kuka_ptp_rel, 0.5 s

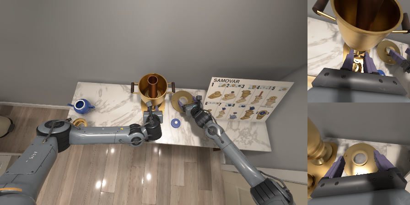R joints 12 30 -43 80 -3 -22 -143, 565 -175 83, 73 27 -62, 35 -94 0, 88. L joints 43 23 -99 97 22 -78 -99, 473 29 156, 71 6 -71, 9 -100 0, 30. Torso joints 570. Base. Head 5 69. Camera 216 4 917, 36 3 -93, 8 -100 0

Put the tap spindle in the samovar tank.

L: PTP_REL {A1 -0.42, A2 -0.84, A3 -0.93, A4 -2.33, A5 0.24, A6 1.47, A7 0.85}
L: GRIP(0.0)
